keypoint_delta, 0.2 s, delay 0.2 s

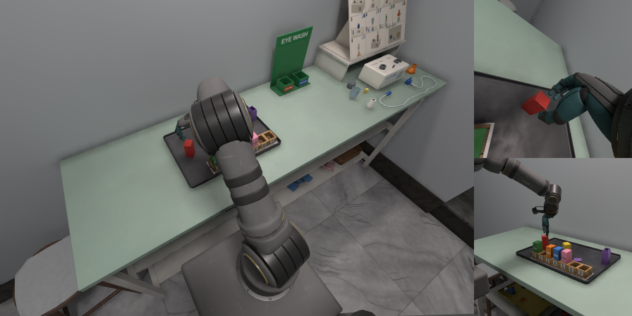R -166 572 521, -1 100 -2, -100 -1 7, 36, tips 13 15 104, 18 64 105, 3 63 105. Base. Camera 666, 0 80 60, 100 0 0

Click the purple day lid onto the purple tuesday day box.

R597493544499500491503500516t500499500i500500500m500500500 B500500500
